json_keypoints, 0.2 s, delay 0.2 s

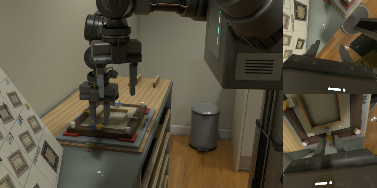R 476 62 74, 0 0 -100, -99 17 0, 30. L 396 250 236, 0 0 -100, -96 -28 0, 64. Base. Camera 300 968 472, 5 -95 -32, -100 -5 1
{"right": {"points": [476.7, 62.3, 194.0, 501.2, 57.9, 73.9, 451.6, 66.2, 74.0]}, "left": {"points": [396.8, 250.3, 355.9, 356.2, 238.0, 236.1, 436.6, 261.8, 235.8]}, "base": [0.0, 0.0, 0.000]}

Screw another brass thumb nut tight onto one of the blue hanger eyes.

{"right": {"points": [477.6, 62.1, 195.6, 496.3, 78.7, 75.6, 458.5, 45.6, 75.6]}, "left": {"points": [396.9, 250.3, 355.8, 356.3, 238.0, 236.0, 436.7, 261.8, 235.6]}, "base": [0.0, -0.1, 0.000]}
